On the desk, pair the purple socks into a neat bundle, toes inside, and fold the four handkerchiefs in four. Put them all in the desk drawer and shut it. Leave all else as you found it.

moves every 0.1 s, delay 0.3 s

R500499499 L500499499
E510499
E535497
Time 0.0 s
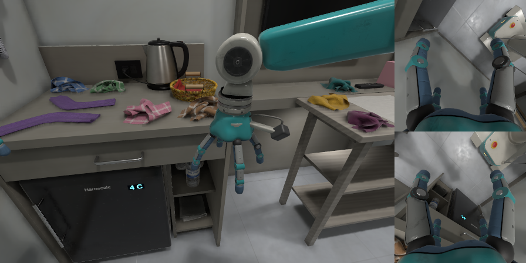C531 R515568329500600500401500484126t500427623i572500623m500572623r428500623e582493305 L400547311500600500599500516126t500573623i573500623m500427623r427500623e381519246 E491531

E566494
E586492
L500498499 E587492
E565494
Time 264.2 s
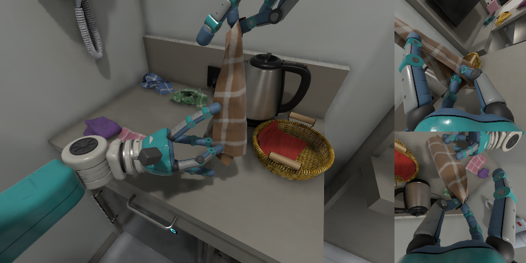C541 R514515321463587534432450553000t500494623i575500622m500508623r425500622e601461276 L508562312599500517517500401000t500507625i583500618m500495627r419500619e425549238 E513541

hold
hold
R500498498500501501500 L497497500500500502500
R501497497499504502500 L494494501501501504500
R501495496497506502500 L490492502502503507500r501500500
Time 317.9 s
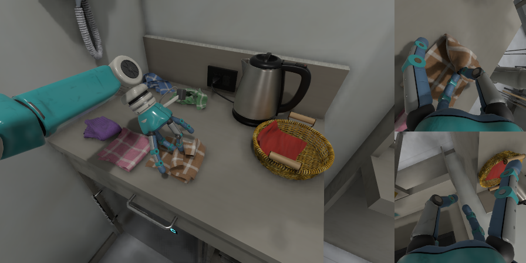C541 R591555276513582556494444583016t500485623i591500613m500514623r404500608e640466232 L488589336556579474572438467000t500506623i575500622m500492623r425500622e433532283 E513541

L495508501499500498500
L497505501
L498503500500500499500
hold
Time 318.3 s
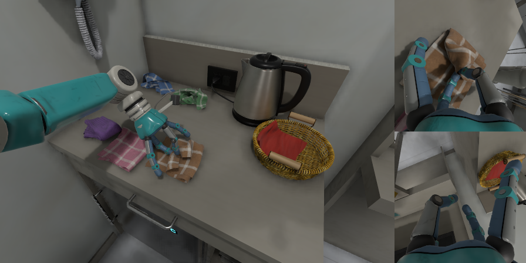C541 R591555276513582556494444583016t500485623i591500613m500514623r404500608e640466232 L485593337559576472569435468000t500506623i575500622m500492623r425500622e433529287 E513541

hold
hold
L499498500
L497496501
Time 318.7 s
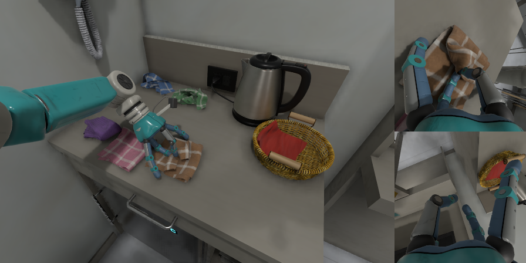C541 R591555276513582556494444583016t500485623i591500613m500514623r404500608e640466232 L484595338561574472567433468000t500506623i575500622m500492623r425500622e434528288 E513541

L496495502
L496495502
L495496502
L495497502
L495499502
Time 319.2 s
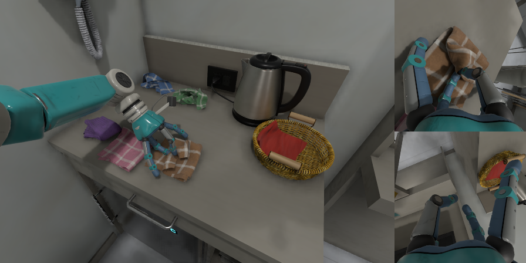C541 R591555276513582556494444583016t500485623i591500613m500514623r404500608e640466232 L483595338560574472567433468000t500506623i575500622m500492623r425500622e433528288 E513541

L494500501
L495501501
L496501500
hold
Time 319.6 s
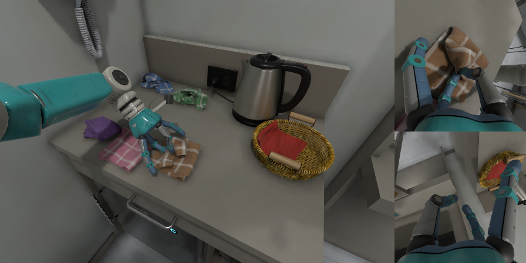C541 R591555276513582556494444583016t500485623i591500613m500514623r404500608e640466232 L481594340560574472567433468000t500506623i575500622m500492623r425500622e433527289 E513541

hold
hold
hold
Lt500493496i503500499m500510494r497500499
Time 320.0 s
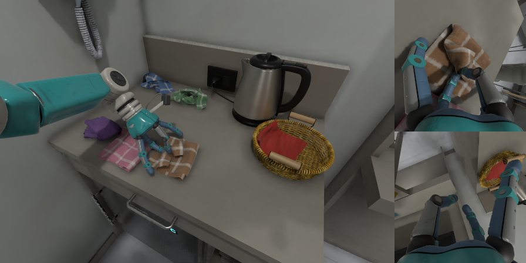C541 R591555276513582556494444583016t500485623i591500613m500514623r404500608e640466232 L480595340560574472567433468000t500506623i575500622m500492623r425500622e432526290 E513541

Lt500501498i509500496m500502497r491500495
Lt500509500i515500492m500494500r485500491
Lt500511500i516500490m500491500r486500491
Lt500510501i513500491m500490502r489500493
Lt500505500i509500493m500494501r494500496
Lt500501500r495500496
Li502500498r497500497
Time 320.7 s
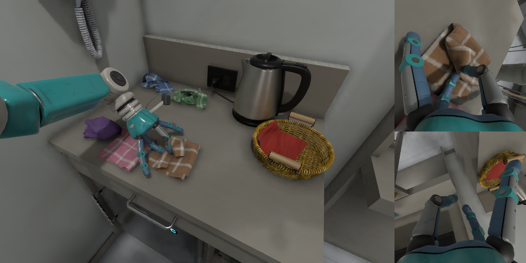C541 R591555276513582556494444583016t500485623i591500613m500514623r404500608e640466232 L480595340560574472567433468010t500512623i588500615m500489622r412500615e432526290 E513541

Lm500497501
hold
Lm500496501
hold
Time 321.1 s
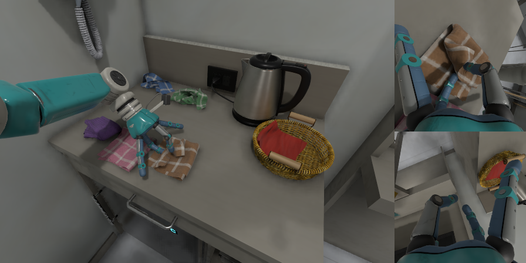C541 R591555276513582556494444583016t500485623i591500613m500514623r404500608e640466232 L480594340560574472567433468019t500517623i596500609m500485623r406500610e432526290 E513541

hold
Lm500496501
hold
Lm500495502
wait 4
L498498500
L496496501
L495494502
L494492503
